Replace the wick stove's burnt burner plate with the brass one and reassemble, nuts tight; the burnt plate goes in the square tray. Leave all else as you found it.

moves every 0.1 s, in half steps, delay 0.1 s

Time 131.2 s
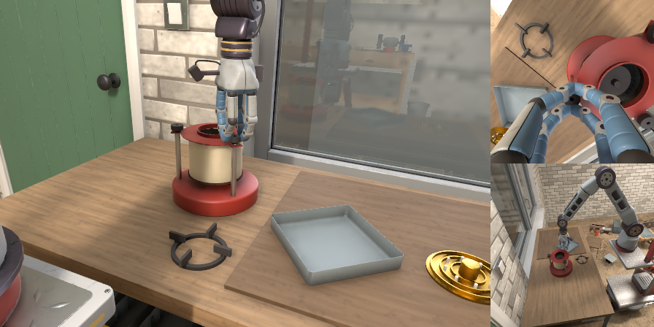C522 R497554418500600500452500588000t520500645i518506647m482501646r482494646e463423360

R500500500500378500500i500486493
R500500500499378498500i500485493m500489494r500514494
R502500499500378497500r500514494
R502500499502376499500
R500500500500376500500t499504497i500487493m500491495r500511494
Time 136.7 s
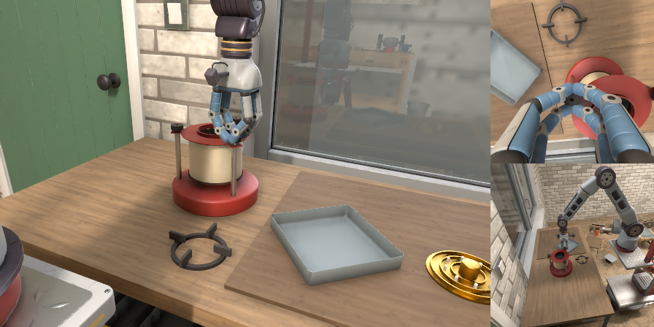C522 R497553418500600500408500539000t519495646i518507646m482505645r482493646e463423360

R500500500500378500500
R500500500500378500500t500506497i500490495m500491496r500511495
R500500500500378500500t500499499i500497498m500499499r500503498
R500500500502404499500t500492501i500506500m500508501r500494500
R500500500502452499500t500489501i500509501m500511501r500491501
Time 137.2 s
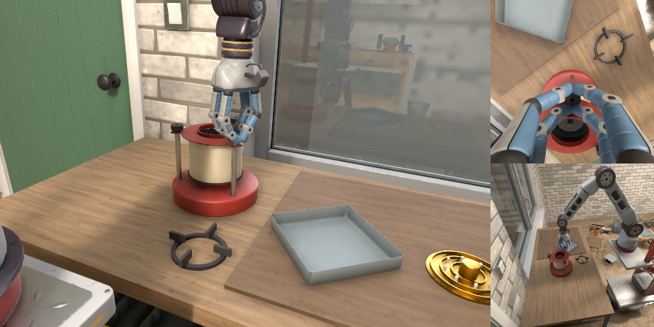C522 R497553418500600500424500435000t519494646i518507646m482506646r482493646e464423360

Ri500510501m500510501r500491501
hold
Ri500503500
R500500500500524500500t500498500i500502500m500502500r500497500
R500500500498566501500t500495500i500505500m500505500r500495500
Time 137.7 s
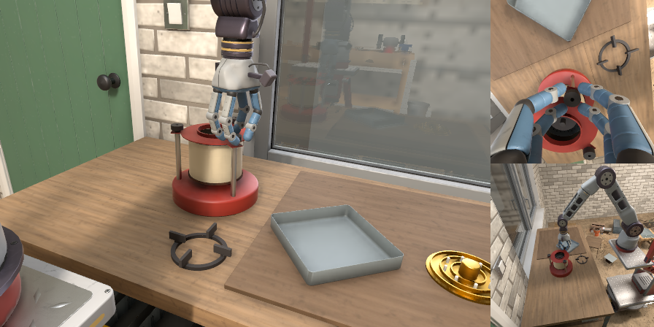C522 R497553418500600501431500428017t519484647i518517647m482517647r482484647e464423360

R500500500498598501500t500492500i500508500m500508500r500492500
R500500500500610500500t500492500i500508500m500508500r500492500
R500500500500612500500m500506500
R500500500500610500500
R503502503500610500500
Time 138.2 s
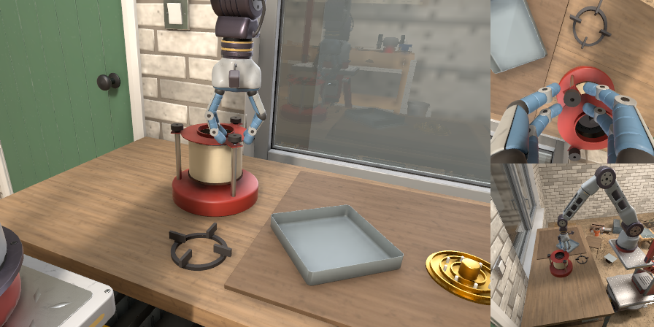C522 R497553418500600500401500511035t519474647i518525647m482525647r482475647e463423360

R507500505500610500500
R511500507501610502500
R514500504501610502500
R516500500500612500500
R518500493500612500500
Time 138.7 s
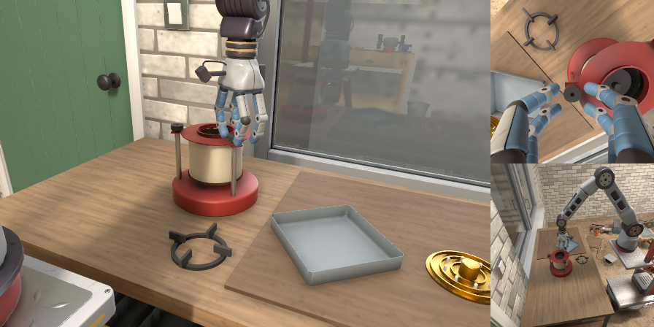C522 R499554419500600500456500590036t519474647i518526647m482526647r482474647e465424361

R514500491500586500500t500504500i500496500m500496500r500504500
R506500495500542500500t500508500i500493500m500493500r500508500
Rt500511500i500490500m500490500r500511500
Rt500506500i500495500m500495500r500506500
R500500500500500500500t500500499i500500499m500495500r500506500
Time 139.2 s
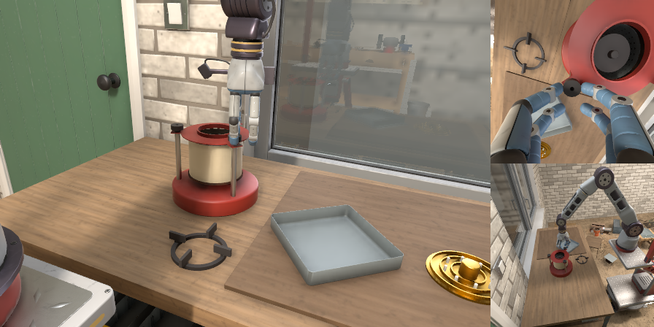C522 R502553418500600500504500600025t519480648i518521647m482519647r482482647e466424361

Rt500505498i500495498m500497499r500503499
Rt500509497i500490497m500493497r500508497
Rt500512496i500485495m500489495r500511495
R498500504500476500500t500512496i500484495m500490496r500511495
R498500510500434500500r500507497
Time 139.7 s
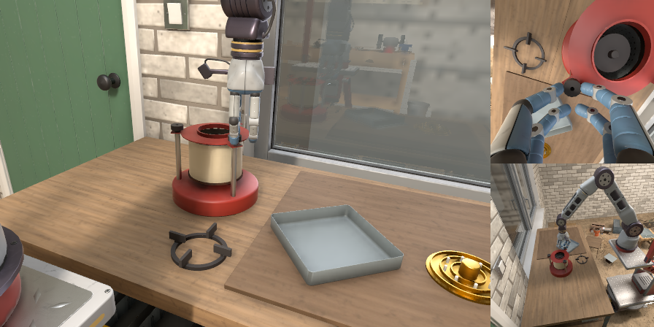C522 R502554418500600500503500600023t519481647i518520647m482510643r482492644e466424361

R497500515500404500500r500503499
R494500515500396500500
R490498513500392500500
R486494511500386500500
R489486509500408500500
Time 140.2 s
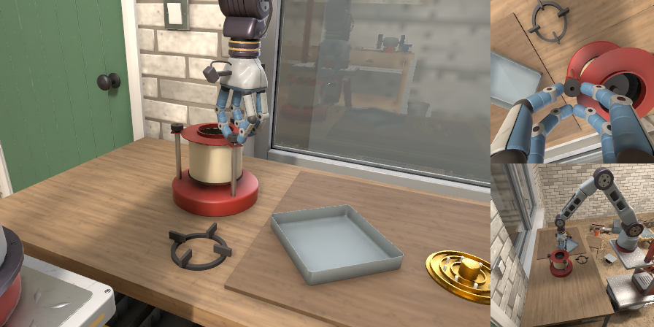C522 R500553421500600500424500565022t519481647i518520647m482508643r482494643e465425362

R494478505500454500500
R498472501
R500470500
R500476500500500500500
hold
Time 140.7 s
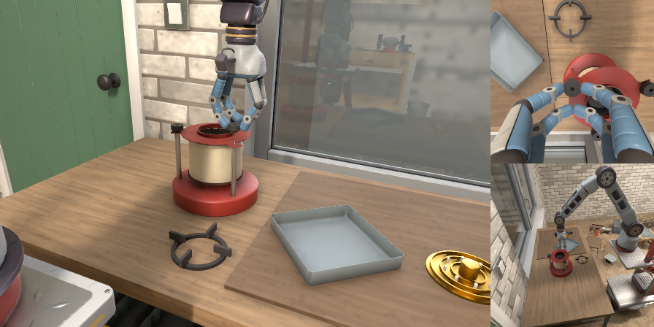C522 R499547422500600500408500538022t519481647i518520647m482508643r482494643e463423360

hold
hold
R489500499500510500500
R473500499500524500500
R452500498500542500500
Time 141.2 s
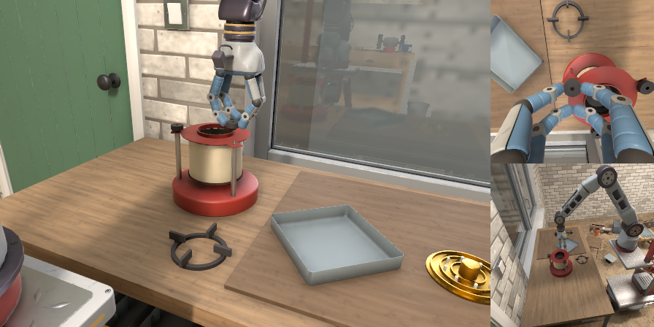C522 R497546422500600500410500543022t519481647i518520647m482508643r482494643e462422359

R433502497500556500500
R413502498500572500500
R401502498501586502500
R392504497500592503500
R391504496500594503500
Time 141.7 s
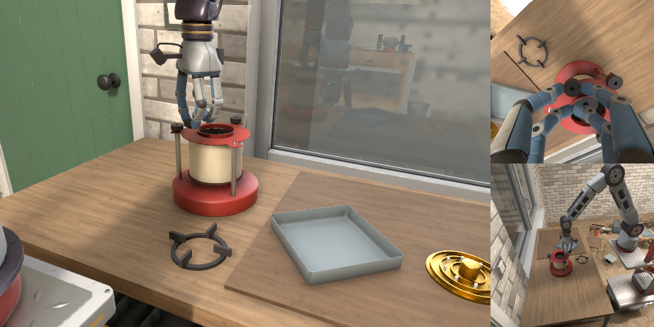C522 R476547422500600501452500588022t519481647i518520647m482508643r482494643e453418358

R391506496498596501500
R394510496500592500500
R408528498501582502500
R422552496501570502500
R433580497500560503500
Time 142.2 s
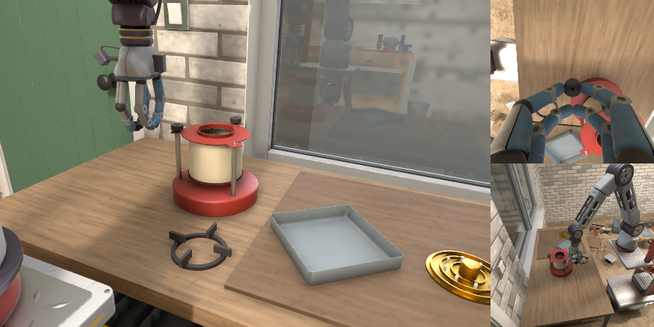C522 R449552421501600500530500595022t519481647i518520647m482508643r482494643e440417358

R436596500500556503500
R439604498501554502500
R439602498500552500500
R442598498500550500500
R450592499501544502500
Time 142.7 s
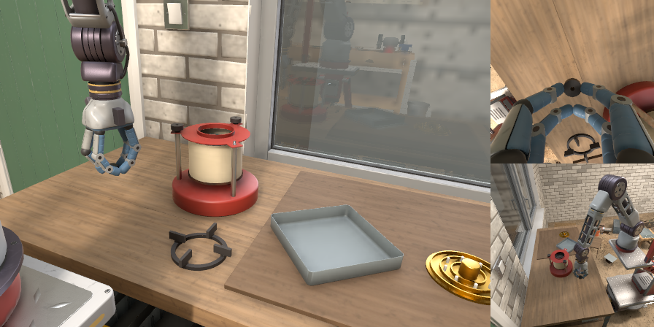C522 R432577420501600499572500569022t519482647i518520647m482508643r482494643e433428375

R468576498501528502500
R484560500501514502500
R494542499
R499528498t500508497i500488496m500498499r500502499
R500512500500500500500t500503499i500496499m500499500r500501500
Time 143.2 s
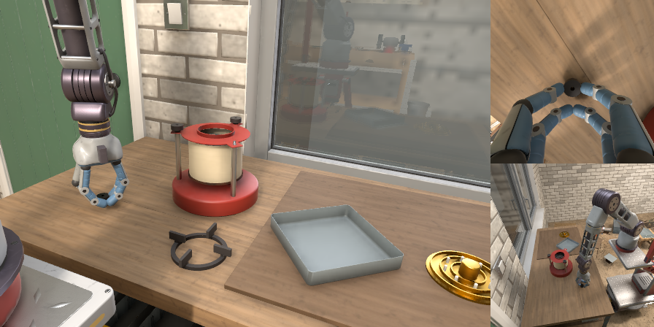C522 R426594420500600500584500555022t519481647i518520647m482508643r482494643e428442388

Rt500499500i500501500m500501500r500499500
hold
Rt500499500i500501500m500501500r500499500
Ri500501500m500501500r500499500
Rt500497500i500503500m500503500r500497500
Rt500493500i500506500m500511502r500489502
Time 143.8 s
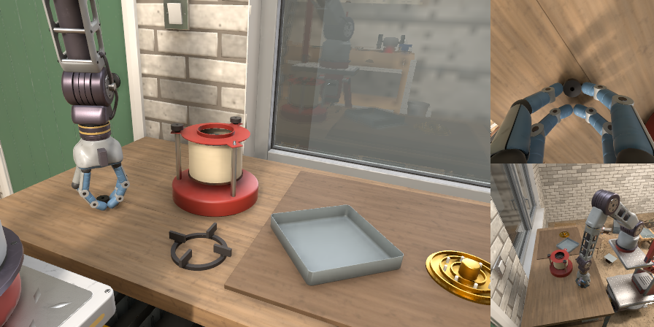C522 R426595420500600500584500555027t519479647i518522647m482509643r482493643e427443389

Rt500494500i500505500m500513503r500486503
Rt500498500i500502500m500512503r500487503
Ri500499500r500491502
Rm500504501r500495501
Rr500497500
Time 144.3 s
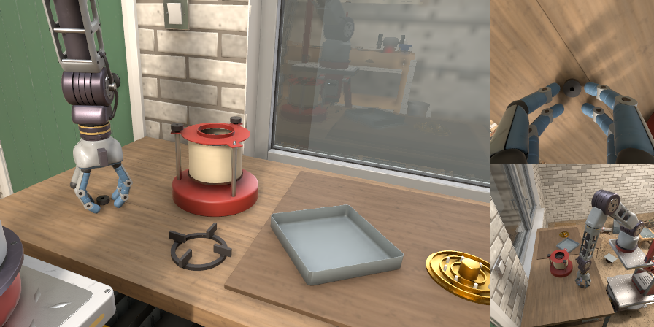C522 R426595420500600500584500555036t519474647i518526647m482523646r482478646e427443389

Rm500502500r500498500
hold
Rm500501500
hold
R500498500
R500482500500502500500
R503458500500506500500t500503499i500498499m500499500r500501500
R512432506500520500500t500504499i500496499m500497500r500503500
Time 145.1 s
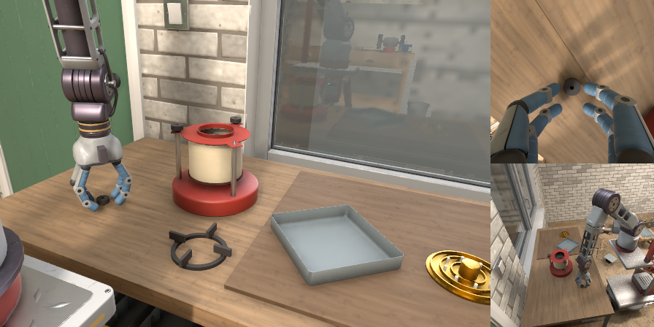C522 R426592420500600500584500554035t519474647i518525647m482525646r482475646e428442388

R524414511500538500500t500507498i500491498m500492498r500509498
R539402517500562500500t499500500i500501500m500500501r500501500
R550394521500582500500t500499501i500501501m500501501
R557390523500592500500m500503501
R557392526500592500500
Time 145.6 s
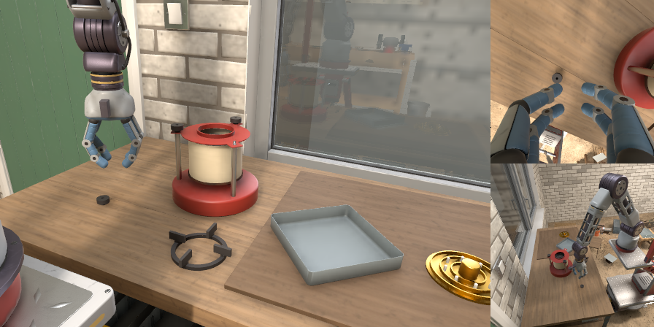C522 R436568424500600500600500505029t518478647i518523646m482523647r482478646e433427374

R555400523498586501500
R548412521497578500500
R545442520499574498500
R546472522500574500500
R552488522500584500500
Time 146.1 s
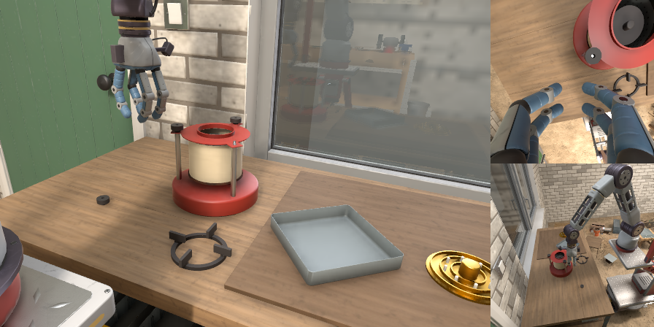C522 R449546430500600500576500435030t519477647i518523647m482523647r482477646e439418361

R556494524500592500500
R556496524500590500500
R550498521500580500500
R537498517500558500500
R524500511500538500500
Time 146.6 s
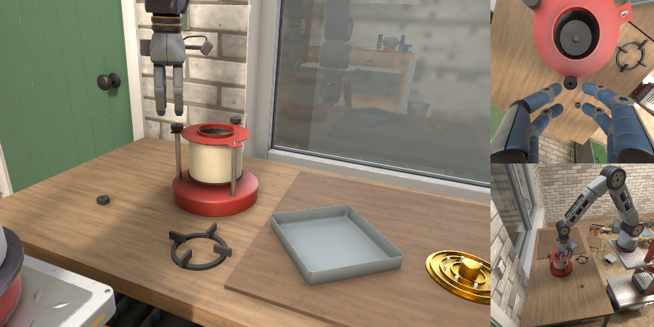C522 R463544436500600500510500400030t519477647i518523647m482523647r482477646e445421364

R511500504499520498500
hold
R500500500500500500500
R500500500
hold
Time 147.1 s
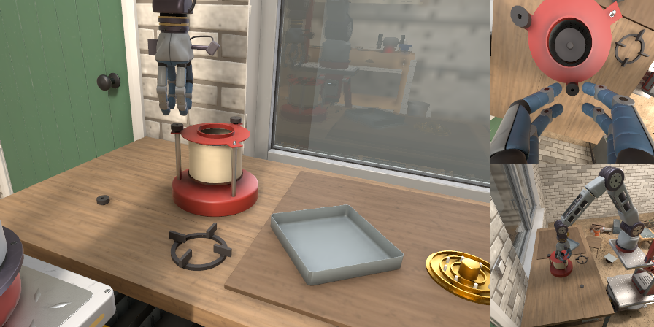C522 R465544437500600500497500400030t519477647i518523647m482523647r482477646e447422365

hold
hold
R499520498t500505500i500496500m500497500r500503500
R497540500t500506500i500494500m500495500r500504500
R497548500r500504500
R500542500t500504500i500495500m500495500r500504500
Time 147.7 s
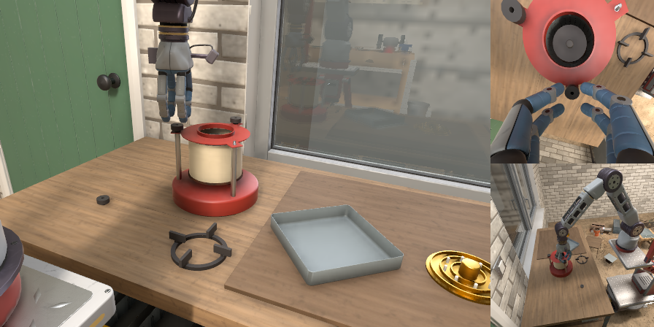C522 R465550437500600500497500400021t519482647i518519647m482520647r482480646e447423367

R500526500t500506500i500494500m500495500r500504500
Rt500506500i500494500m500495500r500504500
Rt500506500i500494500m500495500r500504500
Rt500506499i500494499m500495500r500504500
Rt500506500i500494500m500495500r500504500
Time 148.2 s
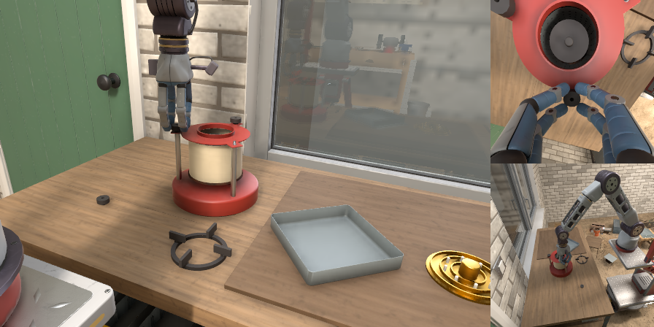C522 R465554436500600500497500400006t519490647i518511647m482513647r482485646e448426370

Rt500501500i500494500m500495500r500504500
Ri500500499m500495500r500505501
Ri500501499m500495500r500505500
Rt500504498i500496498m500498499r500502499
Rt500508497i500489497m500494497r500505497
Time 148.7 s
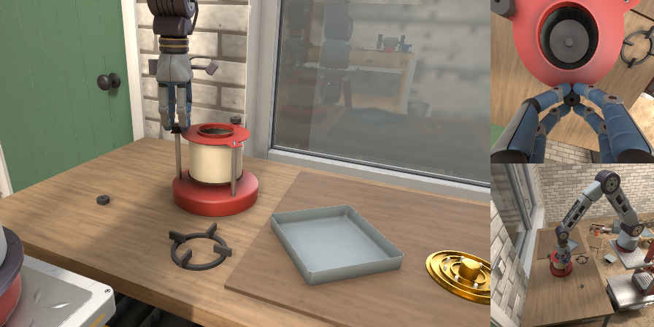C522 R465554436500600500497500400003t519491647i518510647m482508647r482490647e448426370

Rt500509496i500486495m500491495r500508495
R500500500500490500500i500488496r500508496
R500498500500450500500
R500498500500406500500r500505498
R500498500502384499500i500490495m500493497r500506498
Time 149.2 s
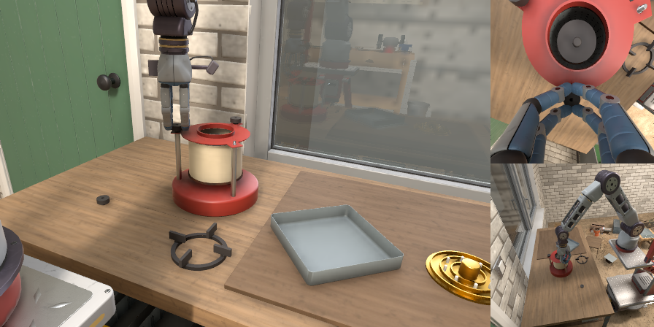C522 R465554436500600500522500402000t519494646i518506647m482505645r482493645e448426370

R500500500502378499500
R498498501500378500500t499506498i500490495m500494497r500507497
R498498501500386500500t499507497i500489494m500492496r500508496
R500498500500426500500i500488494r500508496
Rm500491496r500508496
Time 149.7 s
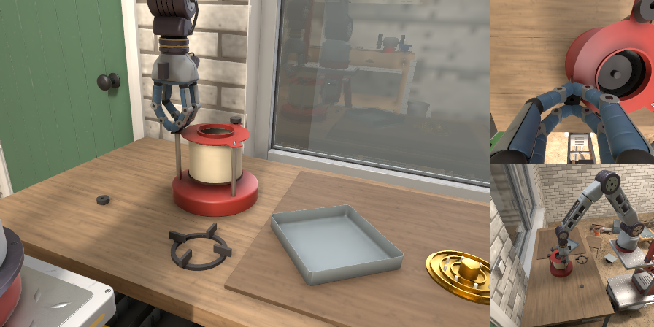C522 R465554436500600500596500470000t519497645i518504646m482503644r482494644e448426370

hold
R499498498500500500500t499504498i500492496m500496498r500504498
R497498500500492500500
R497498500500454500500i500491496m500495498r500505498
R500498500500414500500t499505498i500489495m500493497r500507498
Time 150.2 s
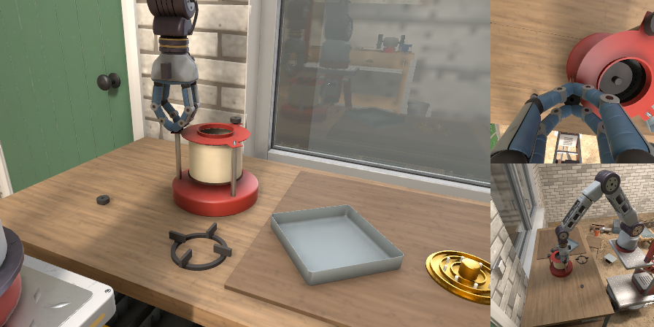C522 R465554436500600500598500481000t519497645i518505646m482503645r482494644e448426370

R500498500500394500500t499506497i500488494m500492496r500508497
R499500498500390500500i500487494m500491496r500509496
R499500498500388500500
R499498498500388500500t499506497
R499498498500388500500
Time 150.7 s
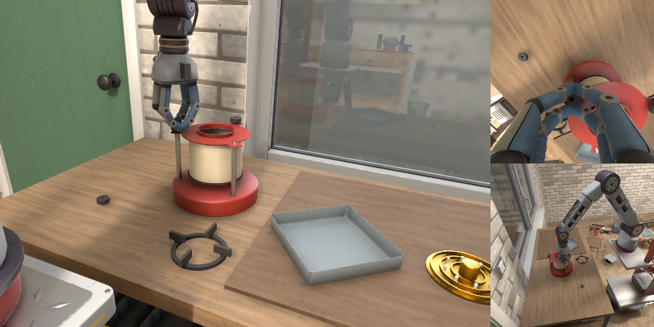C522 R465554437500600500571500571000t519498645i518504646m482503645r482495644e448426370

R499498498500388500500
R499498498500388500500
R500498500500390500500
R500500500500390500500
R500500497500388500500
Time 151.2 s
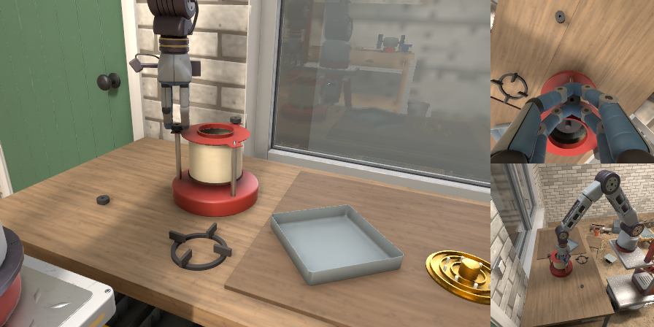C522 R465554437500600500477500597000t519498645i518504646m482503645r482495644e448426370

R500498497502388499500i500487494
R500498500500388497500
R500500500499388498500
R500500500500388500500
R502498499500390500500
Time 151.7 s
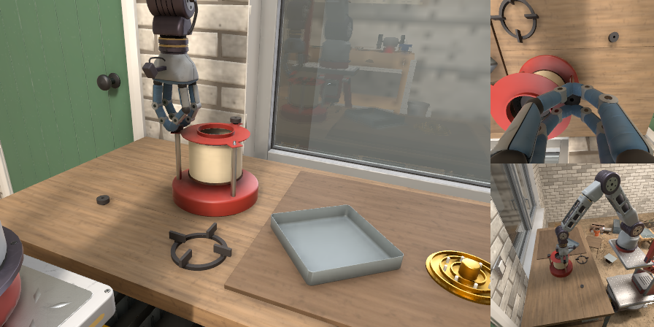C522 R465554437500600500405500531000t519498645i518504646m482503645r482495645e448426370

R502498499502390499500
R500500500500388500500
R500498500500388500500
R500500500500388497500t499502499i500493496m500496498r500504498
R500500500502404499500t499493501i500504499m500506501r500496501
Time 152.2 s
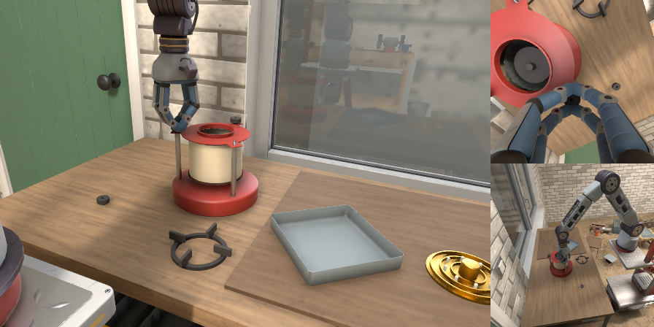C522 R465554436500600500424499435000t519498645i518504646m482503645r482494645e448426370

R500498500500484500500t499487501i500511500m500513502r500490502
R501500502500570500500t499487502i500513501m500514502r500490502
R500500500500614500500t500489501i500512501m500513501r500490501
R500500500500622500500t500496500i500506500m500506500r500496500
R500500500500622500500t501500500i500501500m500501500r500499500
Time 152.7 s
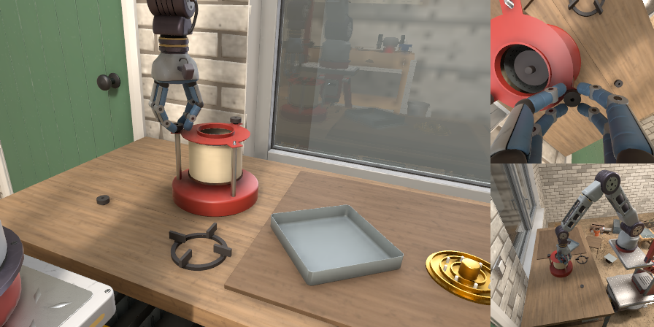C522 R465554436500600500408500460018t518483647i518516647m482517647r482484646e448426370

R500500500501622502500t500502500
R500500500501622502500m500498500
R500500500498622501500
R500500500498622501500
R500500500500622500500
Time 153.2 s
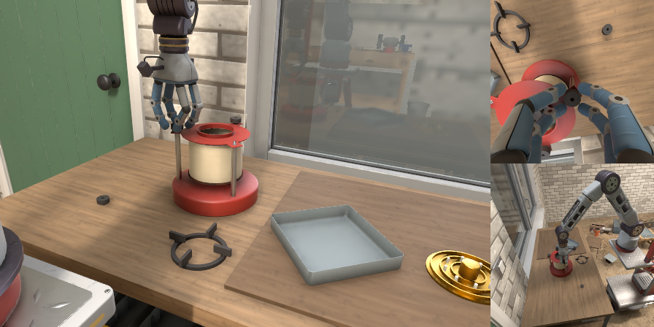C522 R465554437500600500424500565016t518484647i518516647m482516647r482483647e448426370

R500500500500622500500
R500500500500622500500
R500500500500624500500
R500500500501624502500
R500500500501622502500
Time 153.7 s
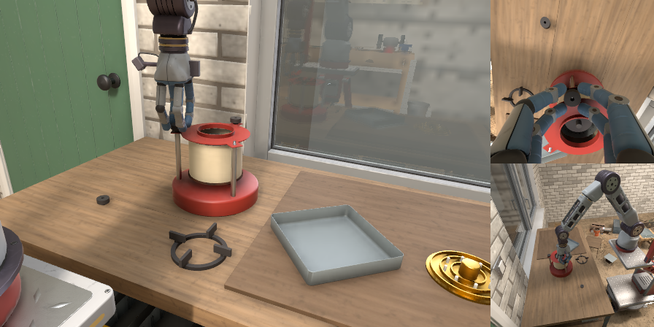C522 R465554437500600500526500597016t518484647i518516647m482516646r482483647e448426370

R500500500500622500500
R500500500500622500500
R500500500500622500500
R499500498500622500500
R500500500500622500500
